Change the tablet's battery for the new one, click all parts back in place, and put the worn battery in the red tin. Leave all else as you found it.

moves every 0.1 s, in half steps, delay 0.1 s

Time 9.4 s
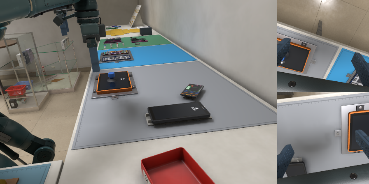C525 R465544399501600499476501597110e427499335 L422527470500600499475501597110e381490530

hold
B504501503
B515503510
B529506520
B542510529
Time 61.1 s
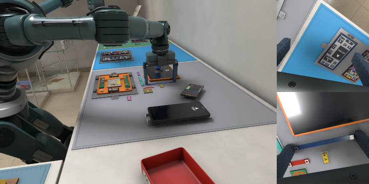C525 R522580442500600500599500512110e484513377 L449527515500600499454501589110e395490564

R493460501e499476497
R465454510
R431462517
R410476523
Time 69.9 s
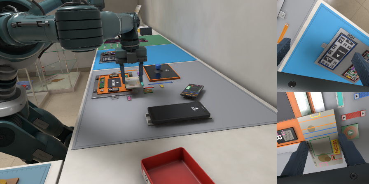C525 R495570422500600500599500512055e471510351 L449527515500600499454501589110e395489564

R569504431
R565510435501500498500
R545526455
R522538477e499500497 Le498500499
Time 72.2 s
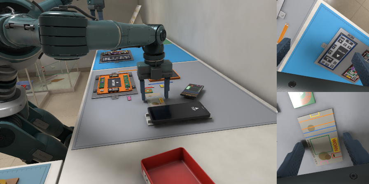C525 R512578403500600500600500506070e466512345 L449527515500600499454501589110e395489564

R500486500500562500500
R500482500500566500500
R502480501500566500500
R506478501499566502500
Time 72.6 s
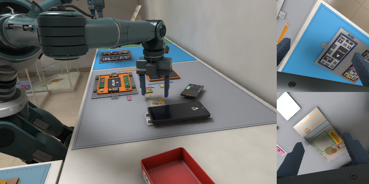C525 R512575403500600500593500462070e465511345 L449527515500600499454501589110e395489564

R511476501499566502500
R518478504500566500500
R523484504500566500500e508490510
R526490505500566500500e511488514
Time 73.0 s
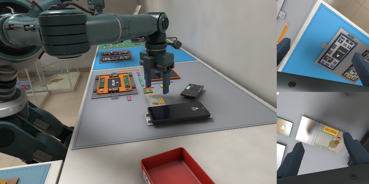C525 R515570403500600500563500422070e467511346 L449527515500600499454501589110e395489564

R528494506500566500500
R531498505500566500500
R531500505500566500500
R529500504500566500500
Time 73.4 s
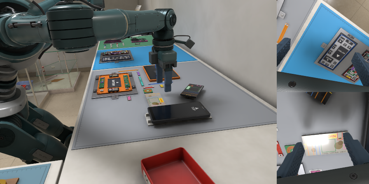C525 R521568404500600500517500401070e470509349 L449527515500600499454501589110e395489564

R529500504500566500500
R531500505499566502500
R531500505499566502500
R528500506500566500500
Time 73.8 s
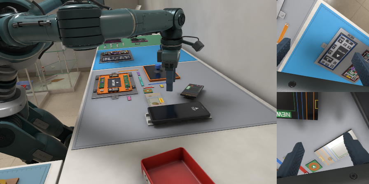C525 R528568405500600500467500406070e473509354 L449527515500600499454501589110e395489564

R529500504500566500500e512492521
R531500505500568500500
R531500505498568499500
R528500506500566500500
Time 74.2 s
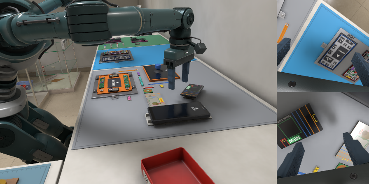C525 R533568406500600500430500429070e476508359 L449527515500600499454501589110e395489564

R526500505500566500500
R523500504500566500500
R521500503500566500500
R519500502500566500500
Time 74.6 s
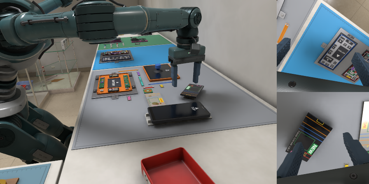C525 R540568407500600500402500479070e479508363 L449527515500600499454501589110e395489564

R516500503499566502500
R514500502499566502500
R512500503500562500500
R511500501500546500500
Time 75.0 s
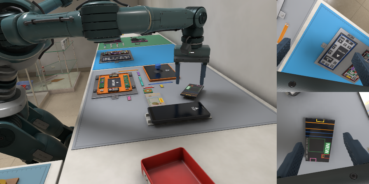C525 R544568408499600500404499529070e481509367 L449527515500600499454501589110e395489564

R508500502500528500500
R504500502500514500500
hold
hold
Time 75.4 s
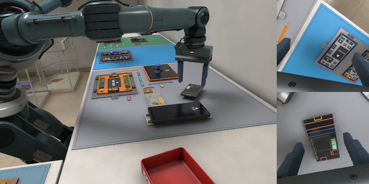C525 R545568408500600500415500552070e481509369 L449527515500600499454501589110e395489564

R506512507500498500496
R511526514
R509530515
R507526510
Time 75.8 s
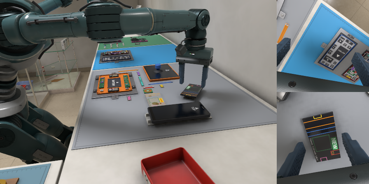C525 R546571409500600500414500552066e482510371 L449527515500600499454501589110e395489564

R503520503
R501514503
R500508500500502500500
R500506500
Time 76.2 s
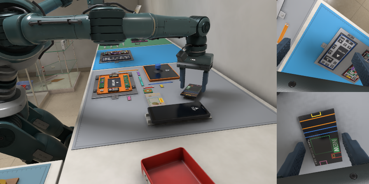C525 R547576410500600500414500552066e483512373 L449527515500600499454501589110e395489564

hold
hold
R500500500500500500481
hold
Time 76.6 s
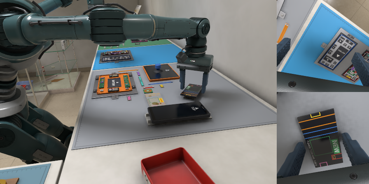C525 R547576410500600500415500552066e483512373 L449527515500600499454501589110e395489564

hold
hold
hold
hold
R500488500
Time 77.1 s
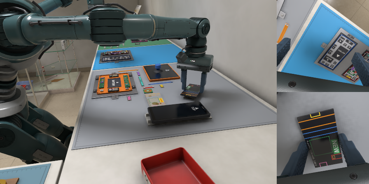C525 R547576410500600500415500552055e483512373 L449527515500600499454501589110e395489564

R500476500500498500500e498480499
R500476500500492500500e498482499
R499480502500480500500
R492484503500460500500
